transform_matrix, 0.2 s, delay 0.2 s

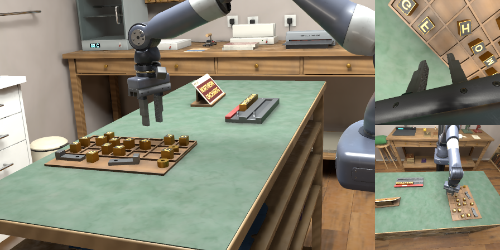R 667 44 926, -1 0 -100, 32 95 -1, 36. Base. Camera 13 1096 1243, 45 -86 -26, -89 -45 -6
matrix: -0.949 0.316 -0.007 0.667 0.316 0.949 -0.003 0.044 0.006 -0.006 -1.000 0.926; gripper: 0.036
base: 0.000 0.000 0.000

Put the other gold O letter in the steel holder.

matrix: -0.996 0.084 -0.004 0.694 0.084 0.996 -0.002 0.114 0.004 -0.002 -1.000 0.918
